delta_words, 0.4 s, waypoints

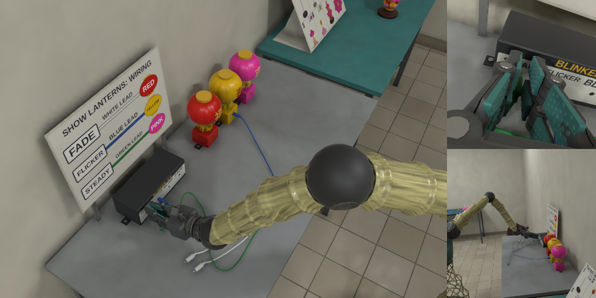R -196 1081 708, -80 33 51, 54 0 84, 12. Base. Camera 1142, 1 75 66, 100 -1 0

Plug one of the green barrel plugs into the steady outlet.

R left 12 up 2 away 8 tipaway 1 tipleft 1 close 5 B500500500
